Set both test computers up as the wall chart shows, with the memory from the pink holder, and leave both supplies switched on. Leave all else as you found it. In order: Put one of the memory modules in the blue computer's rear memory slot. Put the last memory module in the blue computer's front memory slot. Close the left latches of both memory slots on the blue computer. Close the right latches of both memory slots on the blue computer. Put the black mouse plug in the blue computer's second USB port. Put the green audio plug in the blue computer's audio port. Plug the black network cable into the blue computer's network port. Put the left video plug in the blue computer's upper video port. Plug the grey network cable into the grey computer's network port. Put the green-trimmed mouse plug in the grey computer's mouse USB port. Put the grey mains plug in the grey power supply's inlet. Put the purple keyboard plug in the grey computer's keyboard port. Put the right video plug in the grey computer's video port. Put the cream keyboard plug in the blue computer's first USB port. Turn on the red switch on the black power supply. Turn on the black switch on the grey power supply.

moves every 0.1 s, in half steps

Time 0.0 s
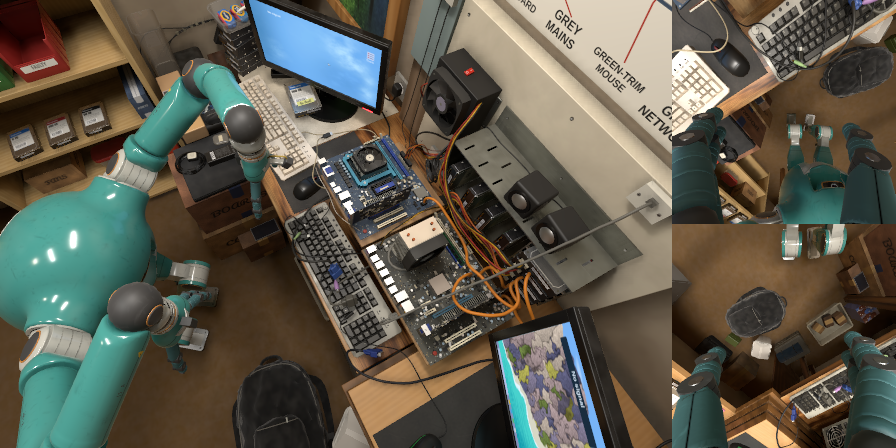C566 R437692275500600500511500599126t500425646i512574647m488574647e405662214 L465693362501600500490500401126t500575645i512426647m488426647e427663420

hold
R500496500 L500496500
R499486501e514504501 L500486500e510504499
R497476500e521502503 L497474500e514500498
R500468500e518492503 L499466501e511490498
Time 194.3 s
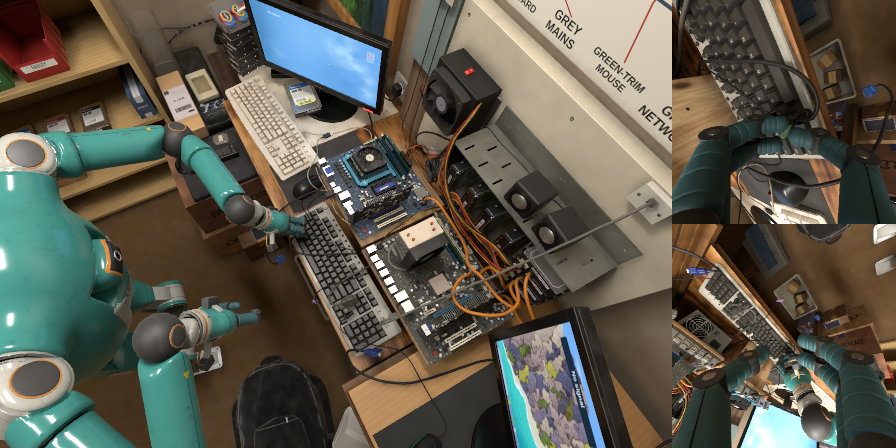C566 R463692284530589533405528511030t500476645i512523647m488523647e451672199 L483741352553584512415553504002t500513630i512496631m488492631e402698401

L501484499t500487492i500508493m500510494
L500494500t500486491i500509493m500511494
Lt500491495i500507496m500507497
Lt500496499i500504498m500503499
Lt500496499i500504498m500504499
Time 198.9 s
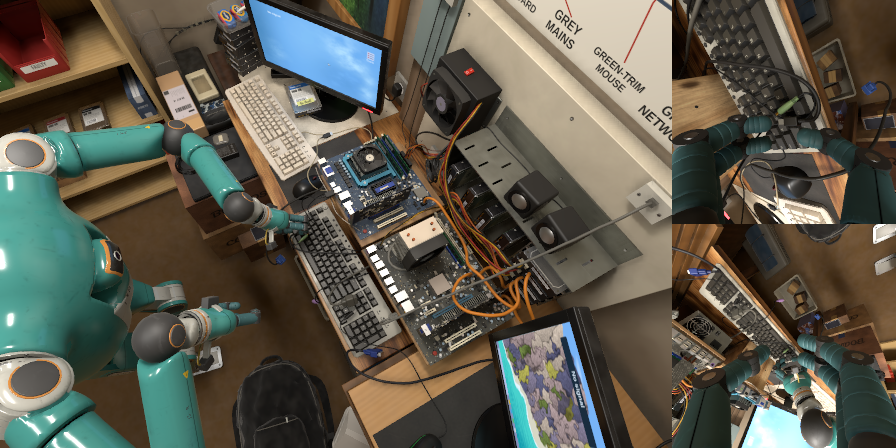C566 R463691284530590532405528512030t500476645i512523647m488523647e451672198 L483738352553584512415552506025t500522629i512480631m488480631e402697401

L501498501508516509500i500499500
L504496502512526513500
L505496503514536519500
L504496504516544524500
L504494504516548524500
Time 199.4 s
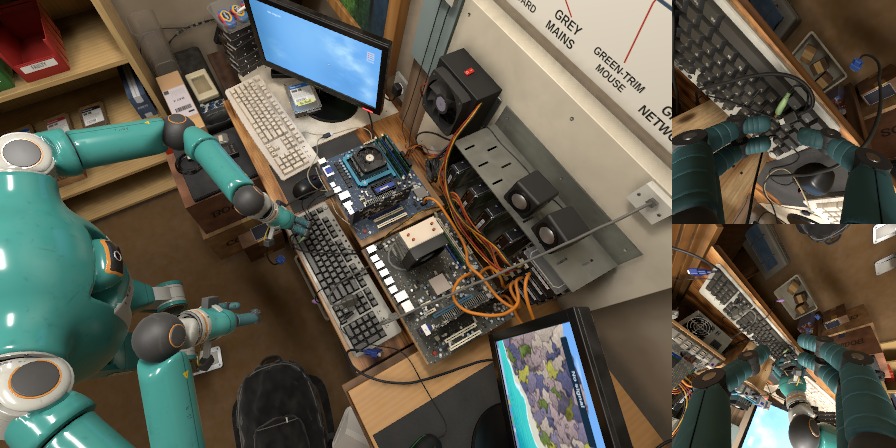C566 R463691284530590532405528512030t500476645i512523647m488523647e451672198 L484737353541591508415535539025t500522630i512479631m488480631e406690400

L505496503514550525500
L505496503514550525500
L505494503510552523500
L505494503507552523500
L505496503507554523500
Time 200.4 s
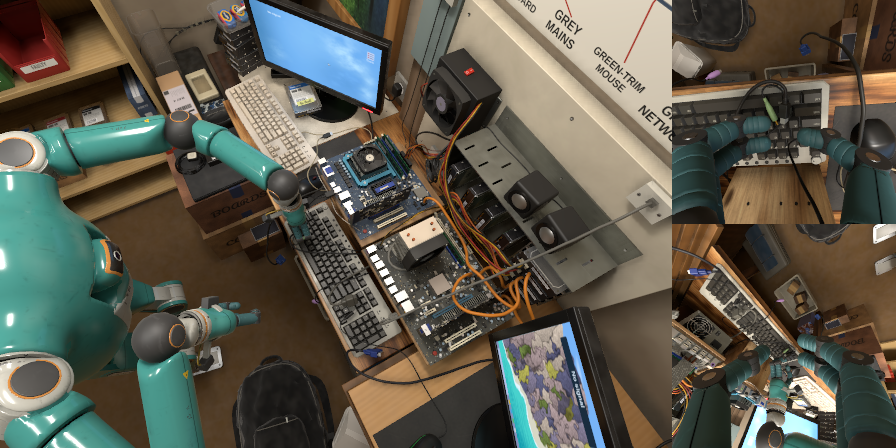C566 R463691284530590532405528512030t500476645i512523647m488523647e451672198 L486735354510599500467503594025t500522630i512479631m488480631e415678392

hold
hold
hold
L501508501t500499500i500501500m500501500
L501518501506500500500
L503530500508500501500
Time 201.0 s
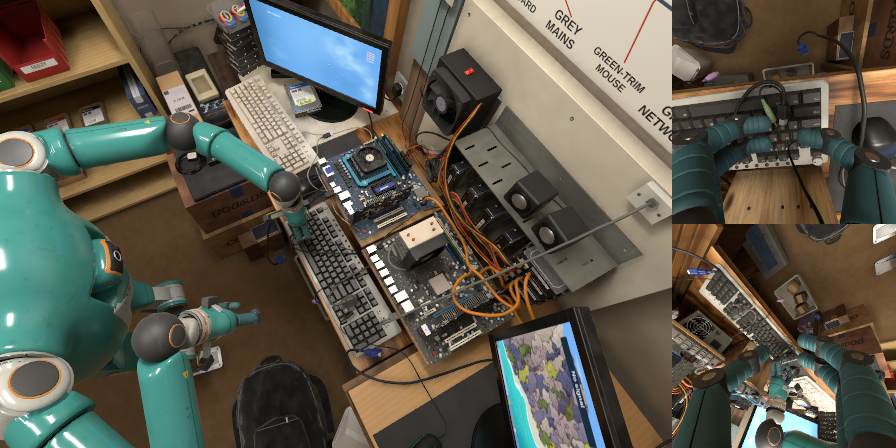C566 R463691284530590532405528512030t500476645i512523647m488523647e451672198 L486736355510600501469502595025t500521630i512480631m488480631e415678391

L503536500508500501500
L501536499507500499500
L503530500
L501522501
L501514501
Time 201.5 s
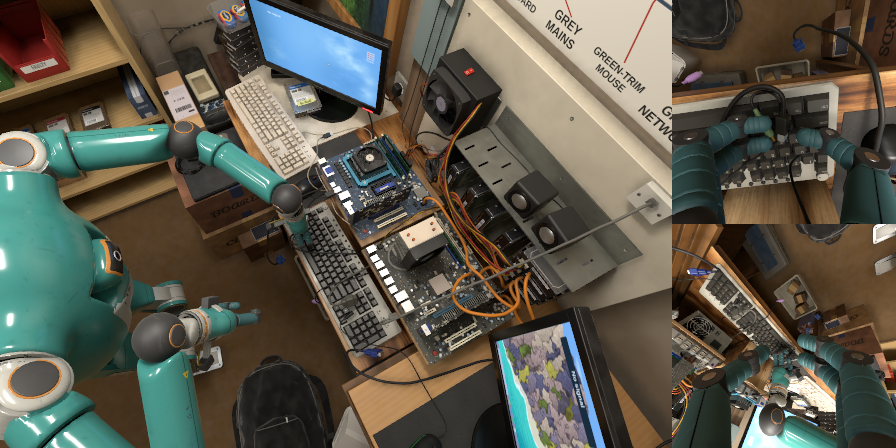C566 R463691284530590532405528512030t500476645i512523647m488523647e451672198 L487745355510599507469496595023t500521630i512480631m488481631e416682388

L500508500
hold
hold
R500500500 Lt500496500i500504501m500504501
Lt500495500
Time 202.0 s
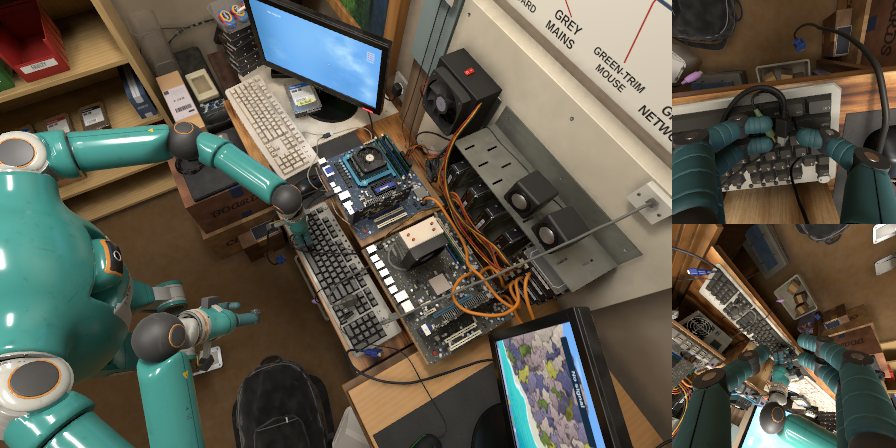C566 R463691284530590532405528512030t500476645i512523647m488523647e451672198 L487746355510599507469497595022t500521630i512481630m488481630e416682388

Li500504501m500504501
Lt500496499i500505500m500505500
Lt500501500i500500501m500505500
Li500499500m500505500
Lm500504501
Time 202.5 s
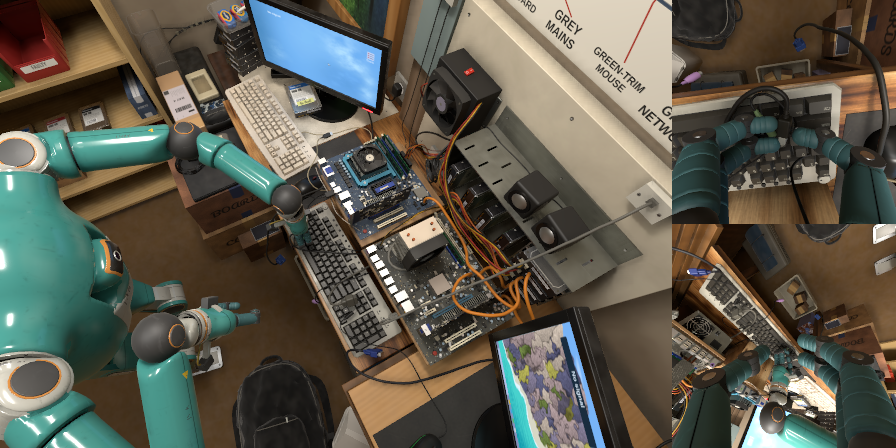C566 R463691284530590532405528512030t500476645i512523647m488523647e451672198 L487746355510599507469497595013t500517630i512486630m488490630e416682388

Lm500504501
Lm500504501
Lt500494498i500503499m500502499
Lt500484491i500511495m500509494
Lt500478485i500518490m500515489
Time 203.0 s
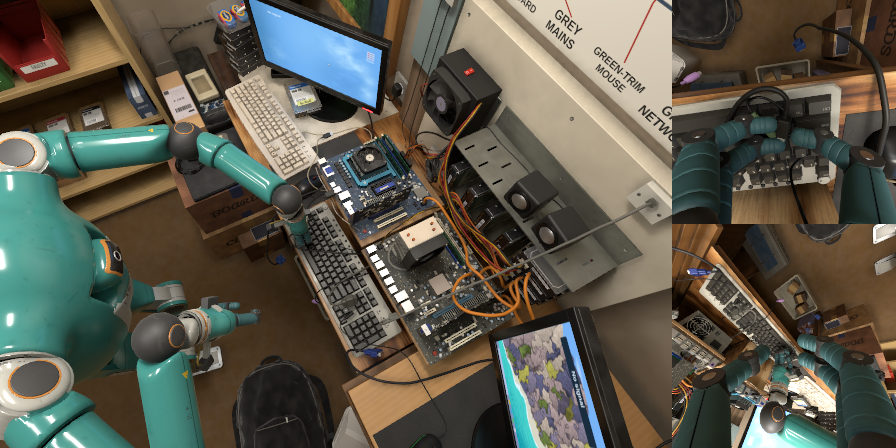C566 R463691284530590532405528512030t500476645i512523647m488523647e451672198 L487746355510599507469497595008t500515629i512486630m488495630e416683388

Lt500485490i500515492m500510493
Lt500487492i500518491m500507496
L500500500t500486492i500519490m500507496
Li500520490m500508496
L500498500t500484491i500521489m500508495
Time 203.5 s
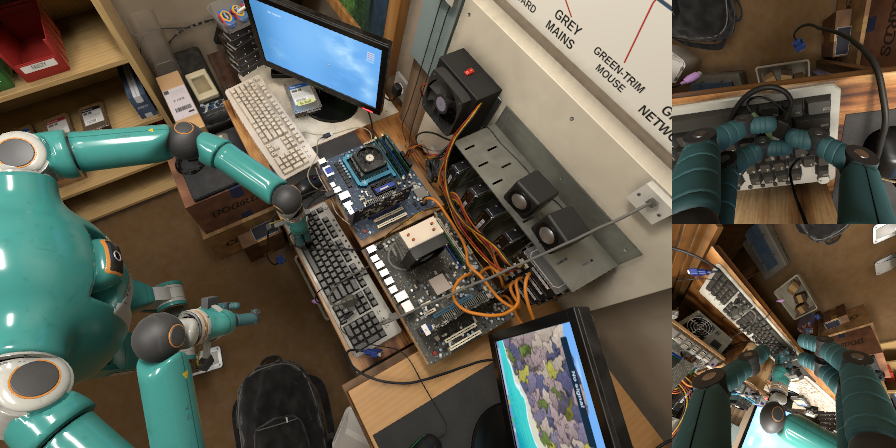C566 R463691284530590532405528512030t500476645i512523647m488523647e451672198 L487746355510599507469497595000t500510627i512486630m488502627e416682388

L500492500t500484490i500522488m500509494
L500484500t500483488i500523486m500510493
L500472500t500482488i500524485
L501464499t500482487i500525484m500510492
L500470500t500481487m500511492
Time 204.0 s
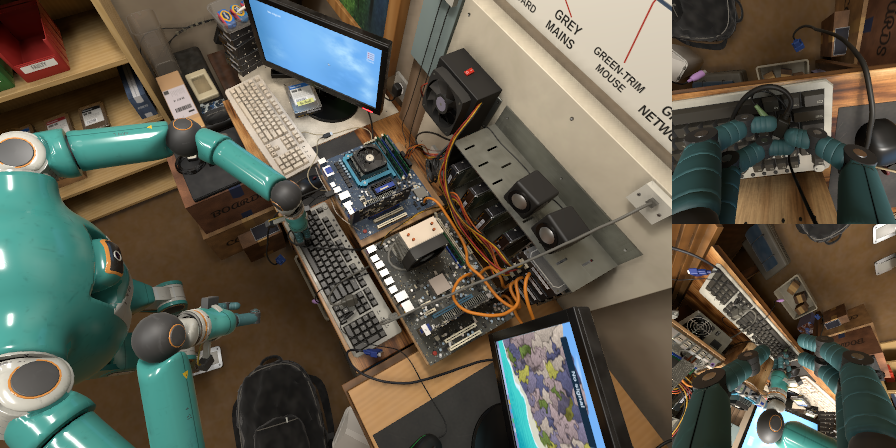C566 R463691284530590532405528512030t500476645i512523647m488523647e451672198 L487740355510599507469496595000t500509628i512486632m488503627e416680389

L500480500t500481486i500526482m500511491
L500488500
Lt500480485i500527481m500511490
Lm500512490
hold
Rt500504500i500496500m500496500 L500500500501498501500t500479484i500528479m500512489
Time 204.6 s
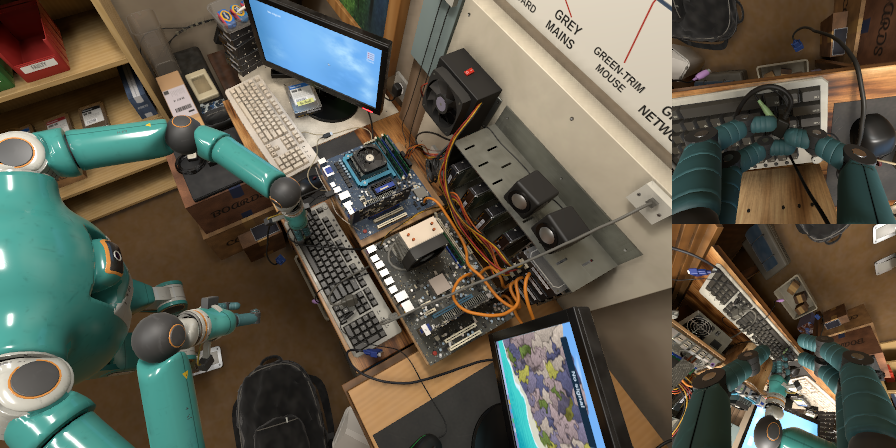C566 R463691284530590532405528512030t500476645i512523647m488523647e451672198 L486737355510599507469496595000t500509629i512486632m488504627e416678389

R504504504503506500500t500505500i500495500m500495500 L500496500503492500500
R509510508507514502500t500505500i500495500m500495500 L500490497504486499500
R516518512514524504500t500504499i500497499m500496499 L500482494506474498500
R524522519520534504500t500514495i500490496m500489496 L499474493509462498500
R530528522525542504500t500505499i500496499m500496499 L499466490512452495500e514476477
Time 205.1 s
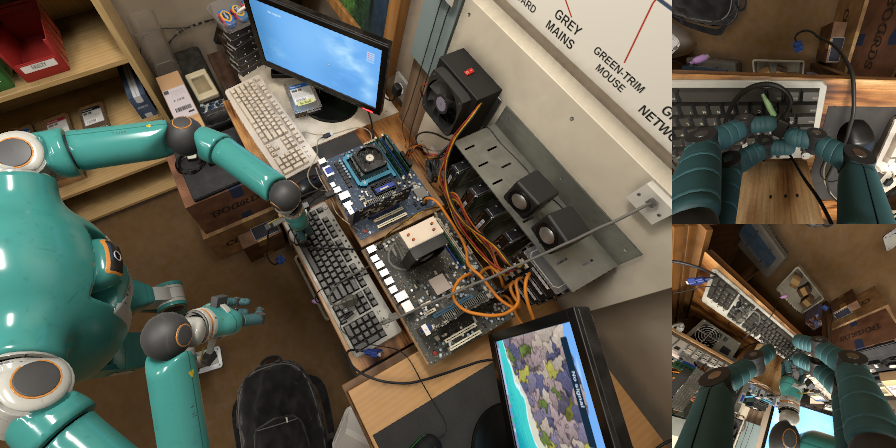C566 R466695287535587535408524531014t500485644i512516645m488515645e451676199 L486734354509599514450493587000t500509629i512486632m488505627e418677386

R534534526529548506500t500509497i500492498m500493498 L499462490515446492500
R535536525531552508500t500493503i500504502m500505502 L498462491516444491500t500479485
R535536525531552508500 L498462491516442491500
R534536526531550508500 L499460490516442488500
R532536525532550506500e491564526 L499462490516444485500
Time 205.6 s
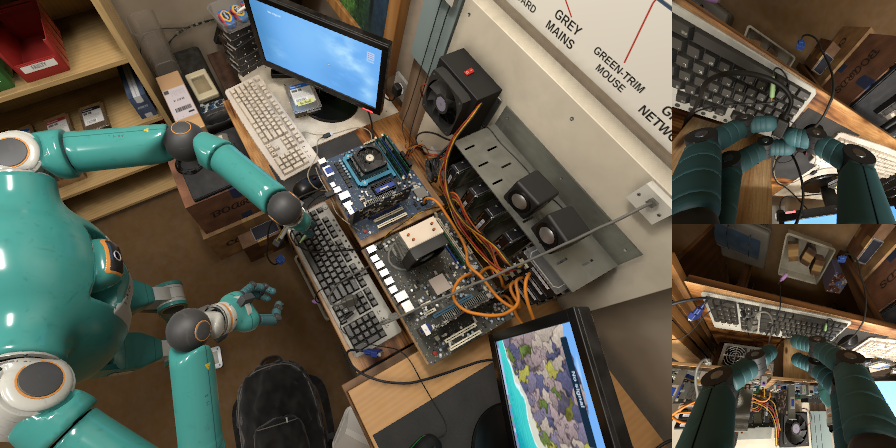C566 R476705294547579539433503574016t500483645i512516646m488516646e450689203 L486723352506595532413490547000t500509629i512486632m488504627e422670378

R531536523532550506500e487568528 L499464490515450484500
R531536523534550508500 L499468493512458487500t500480485i500529477e510472472
R531536523535548506500 L500476494509468489500e507468478
R527538522535548506500 L500486497506478492500e505480485
R524536521537548505500 L500492497504488496500
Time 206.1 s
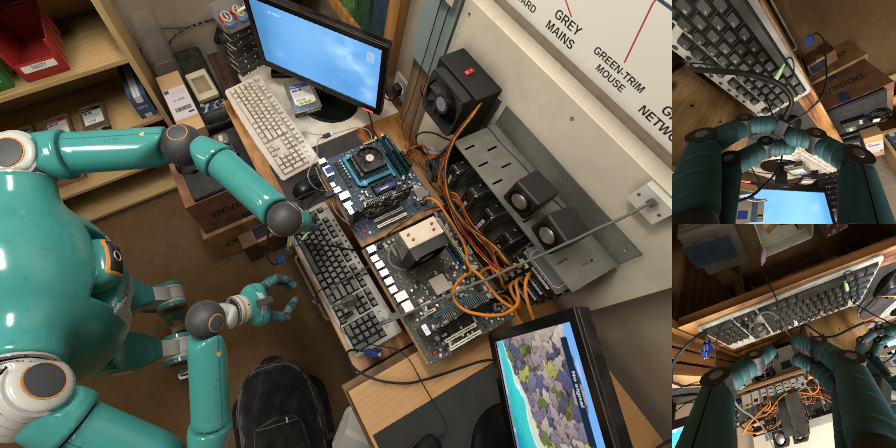C566 R485714299559571538470476592017t500482646i512516646m488517646e445707211 L486716350503591542401497514000t500509629i512486632m488504627e424664371

R523538523538548504500
R520536522538546504500
R517534522540544502500
R514532522541544501500
R513530523541542501500 Lt500480486
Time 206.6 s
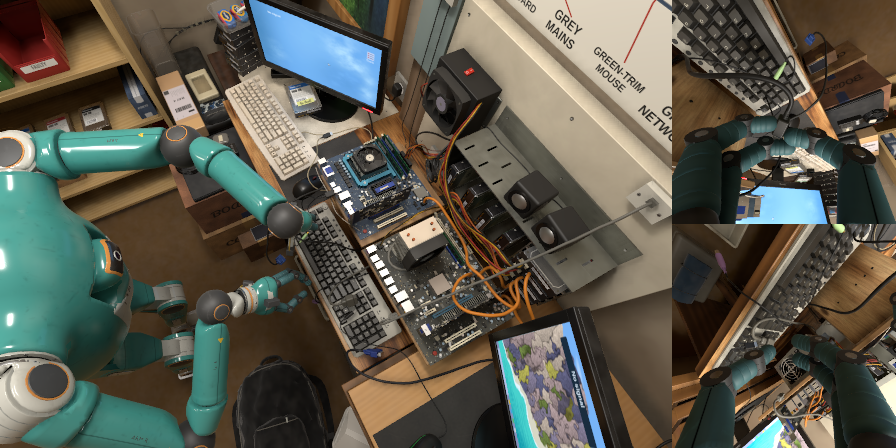C566 R491725306574559532515439578017t500482646i512516646m488517646e434725223 L486715350503590544401498511000t500509629i512486632m488504627e424664370

R508528525543542500500
R504526526546540497500
R500522527547538496500
R497518530547536496500
R494514532549534495500e440532550
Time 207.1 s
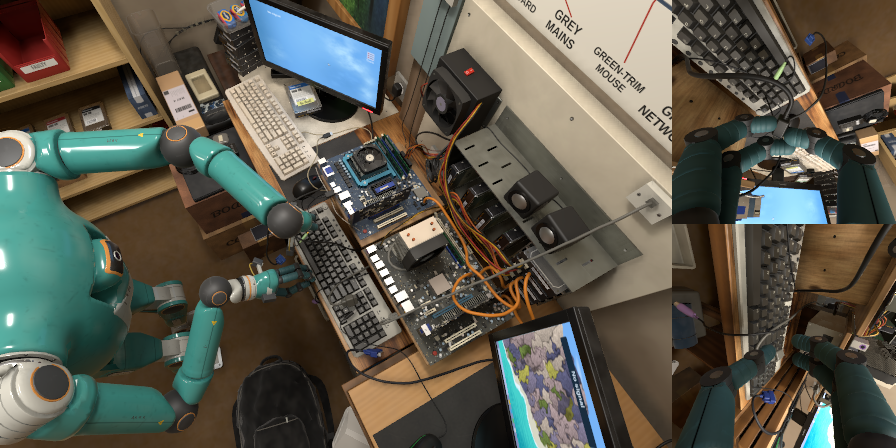C566 R492731313586545524535414536017t500482646i512516646m488517646e417738237 L486715350503590544401498511000t500509629i512486632m488504628e424664370

R489510533550532493500
R485504535550528490500 Lt500480487i500529476
R479496537552526489500
R475490541555524489500e443510547
R472484544555520486500e451506544
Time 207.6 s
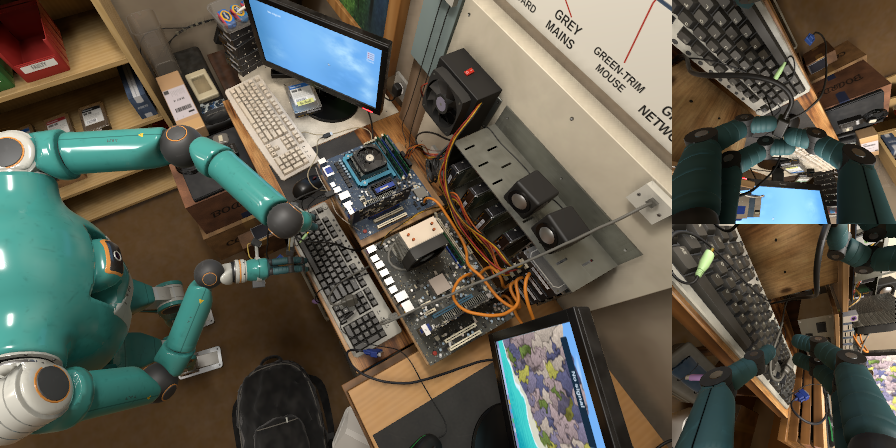C566 R488732322594529518531406487017t500482646i512516646m488517646e401743252 L486715350503590544401498511000t500509629i512486632m488504628e424664370

R469476546556516485500e453502544
R466472546556512485500e459500541
R463466546553508485500e471496539
R466466543549506486500e482494534
R472470535540504488500 Lt500480488i500530475
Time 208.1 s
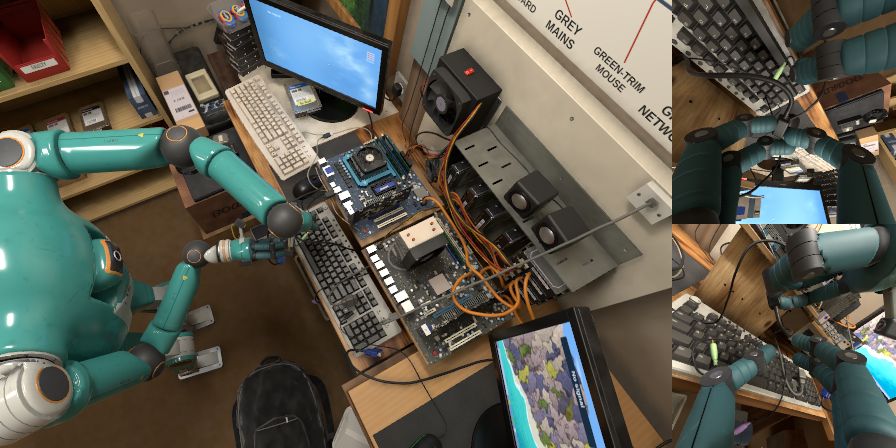C566 R478723336599504515513425435017t500482646i512516646m488517646e391743263 L485715350503590544401498511000t500509629i512486632m488504628e424664370

R480478526529504490500
R491488514516502494500
hold
R500500500
hold
hold
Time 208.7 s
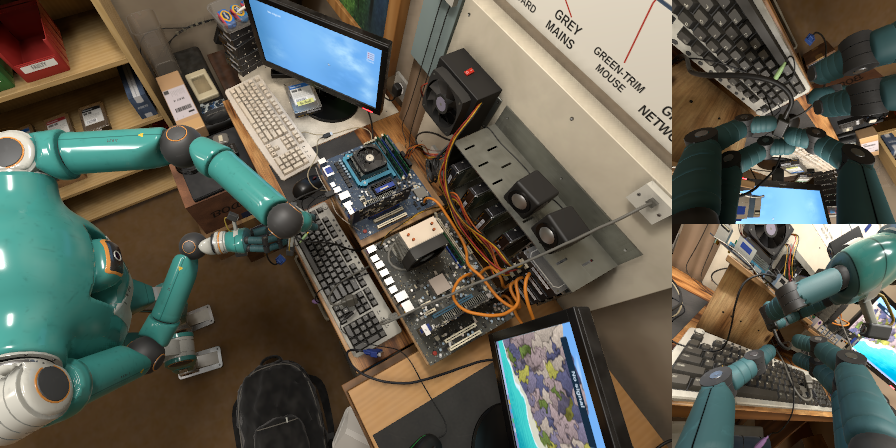C566 R475719340599497513508434425017t500482646i512516646m488517646e390742266 L486715350503590544401498511000t500508630i512486632m488504628e424664370

R503502503499500501500
R509502508497500500500 Lt500481488i500530474
R515500514496500498500
R519500518496500498500
R519498518497500500500
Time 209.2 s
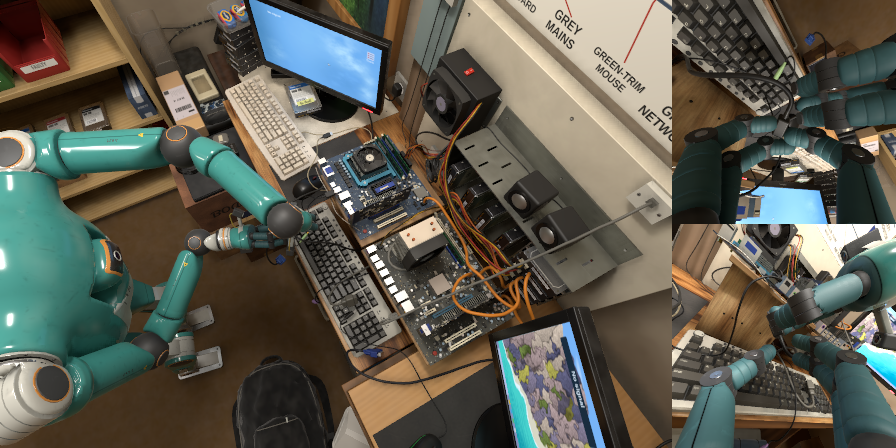C566 R479720343599497513508432427017t500482646i512516646m488517646e393741268 L486715350503590544401498511000t500509630i512486632m488504628e424664370

R517498517
R518498514
R516498512
R511498509
R507498505 Li500530473
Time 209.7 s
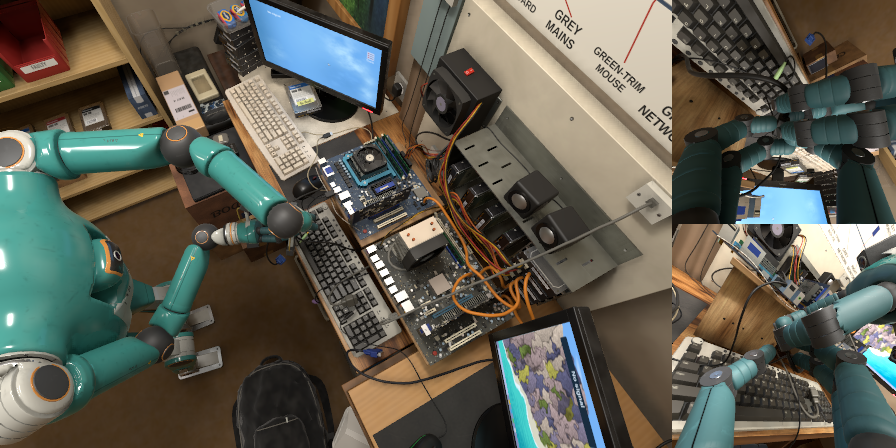C566 R483719346599497513508432427017t500482646i512516646m488517646e396739272 L486715350503590544401498511000t500509630i512486632m488504628e424664370

hold
R501500501
Rt500504500i500497500m500496500
Rt500505500i500496500
Rt500505500m500495500
Rt500505500i500495500m500495500
Rt500501500i500495500m500495500
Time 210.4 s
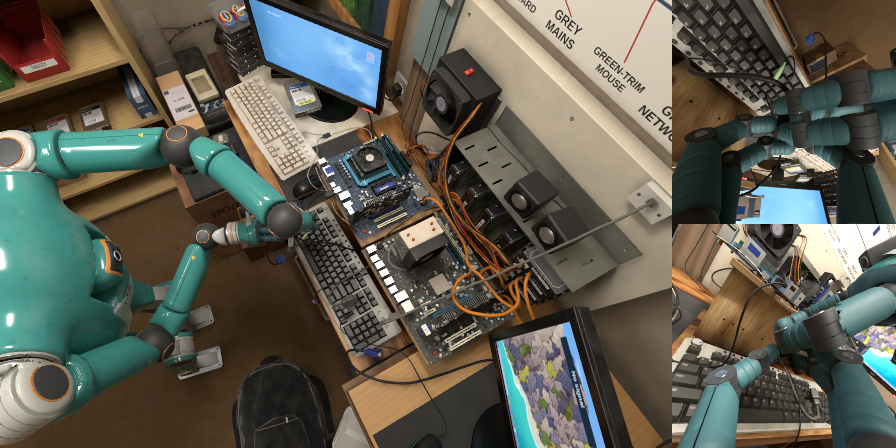C566 R483719347599497514508432427010t500487646i512514647m488513647e397739272 L486715350503590544401498511000t500509630i512486632m488504628e424664370

Ri500498500m500495500
Ri500500499m500494500 Lt500481489i500530471
Rm500494499
Rm500493499
Rm500492499
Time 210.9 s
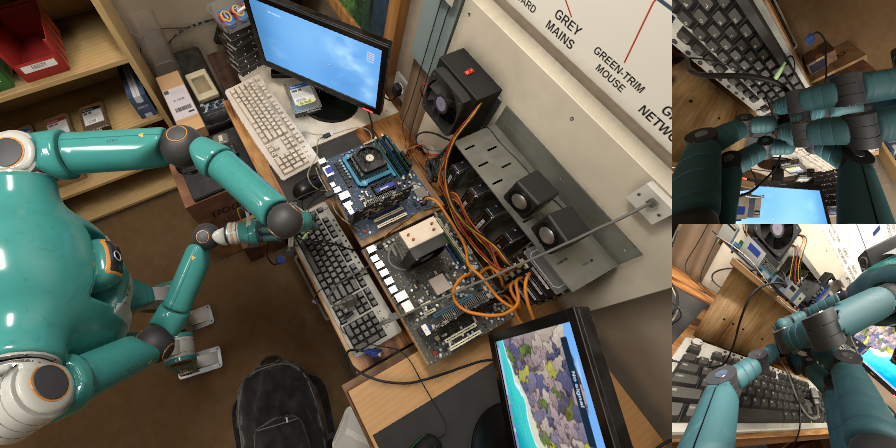C566 R483719347599497514508432427008t500486646i512514646m488509648e397739272 L486715350503590544401498511000t500509630i512486632m488505628e424664370

hold
Rt500514494i500491497m500489494
Rt500526486i500481492m500480488
Rt500536476i500473486m500472482
Rt500539471i500470483m500469480
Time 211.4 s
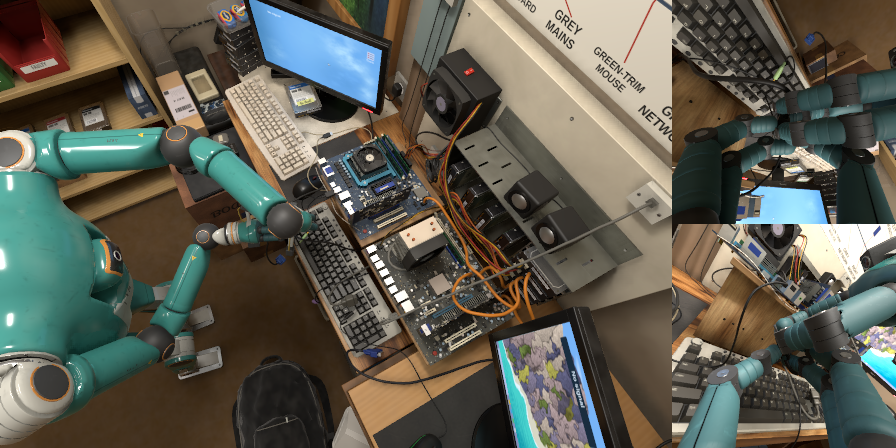C566 R483719347599497514508432427001t500490645i512512646m488504645e397739272 L485715350503590544401498511000t500509630i512486632m488505628e424664370

hold
hold
Rt500537473m500473482
hold
Lt500482490
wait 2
Lt500490495i500518487m500506494
Lt500499500i500501500m500501500
Lt500502500i500499500m500498500
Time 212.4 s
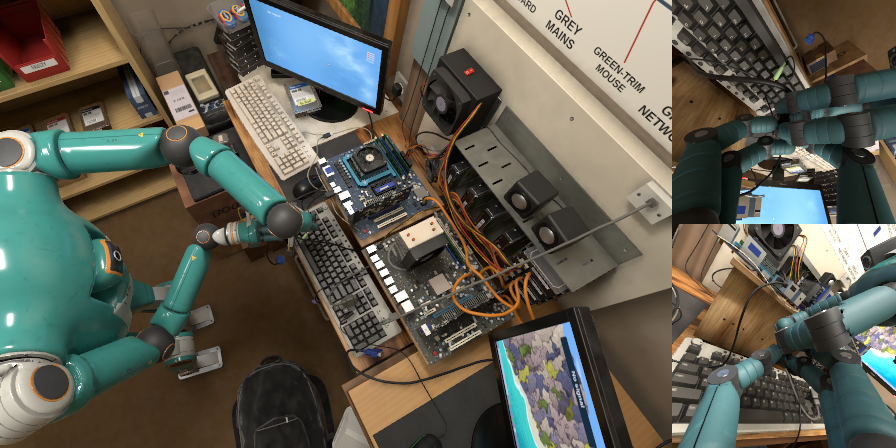C566 R483719347599497514508432427000t500490644i512512646m488502644e397739272 L485715350503590544401498511000t500509630i512486632m488504629e424664370

Lt500503500i500497500m500497500
Lt500503499i500496499m500496499
Lt500504499i500495499m500490500
Lt500504499i500498499m500486501
Lt500504500i500502499m500488502
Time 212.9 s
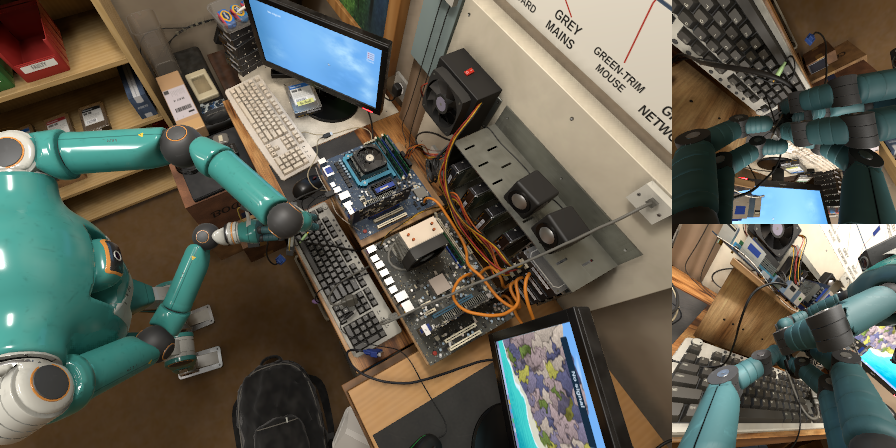C566 R483719347599497514508432427000t500490644i512512646m488499643e397739272 L486715350503590544401498511010t500515629i512481631m488495629e424664370

Lt500501501i500505500m500492502
Lt500499500m500496501
L500496500i500503500
L503492500
L506482500m500499500
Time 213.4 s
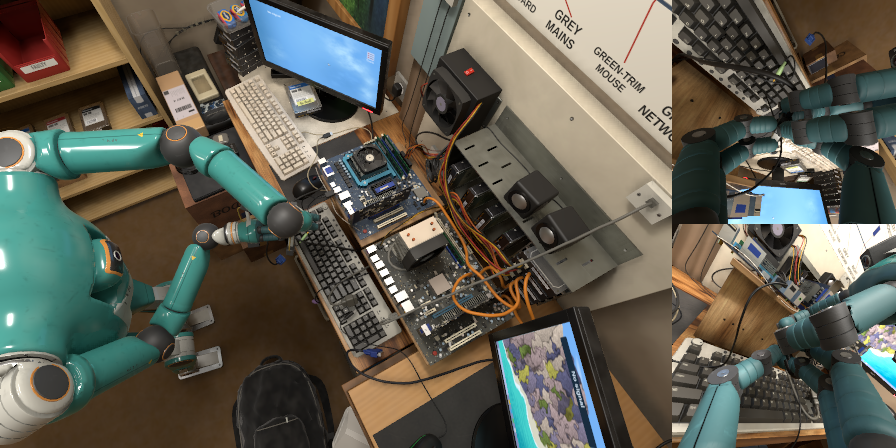C566 R483719347599497514508432427000t500490644i512512646m488499643e397739272 L486714350503590544401498511012t500515629i512485631m488487630e424664370

L508470501i500501499
L513454499
L517440498
L520436498
L517446498
